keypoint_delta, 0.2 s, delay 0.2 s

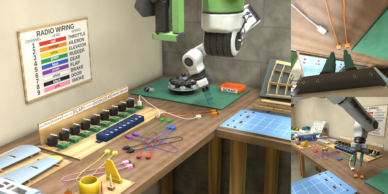R 287 684 2025, 39 92 -1, 3 0 100, 28. Base. Camera 756, -1 31 95, 100 3 0

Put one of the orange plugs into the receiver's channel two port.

R487556497543475504541476495 B500500500
